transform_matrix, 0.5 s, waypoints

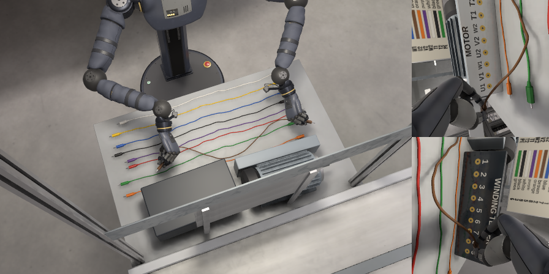R 712 -264 102, 44 -66 -61, 83 55 1, 1, tips 13 34 125, 16 56 126, 6 45 65, -10 42 57, -22 42 52. L 729 349 100, 45 65 -61, -82 57 -1, 2, tips 13 -34 125, 16 -57 126, 6 -44 68, -10 -41 60, -21 -41 55. Base. Camera 1278 -254 1688, -36 11 -93, 33 94 -2
right matrix: -0.332 0.834 0.440 0.712 0.513 0.551 -0.659 -0.264 -0.792 0.007 -0.611 0.102; gripper: 0.001; thumb: 0.013 0.034 0.125; index: 0.016 0.056 0.126; middle: 0.006 0.045 0.065; ring: -0.010 0.042 0.057; little: -0.022 0.042 0.052
left matrix: -0.339 -0.824 0.454 0.729 -0.508 0.566 0.649 0.349 -0.792 -0.011 -0.611 0.100; gripper: 0.002; thumb: 0.013 -0.034 0.125; index: 0.016 -0.057 0.126; middle: 0.006 -0.044 0.068; ring: -0.010 -0.041 0.060; little: -0.021 -0.041 0.055
base: 0.000 0.000 0.000

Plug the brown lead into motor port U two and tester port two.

right matrix: -0.535 0.573 0.621 0.716 0.320 0.818 -0.478 -0.197 -0.782 -0.057 -0.621 0.104; gripper: 0.000; thumb: 0.015 0.047 0.121; index: 0.018 0.044 0.122; middle: 0.006 0.045 0.063; ring: -0.010 0.043 0.056; little: -0.022 0.041 0.052
left matrix: -0.540 -0.554 0.633 0.733 -0.307 0.831 0.464 0.300 -0.783 0.056 -0.619 0.103; gripper: 0.000; thumb: 0.013 -0.041 0.123; index: 0.017 -0.050 0.124; middle: 0.006 -0.044 0.067; little: -0.021 -0.041 0.054
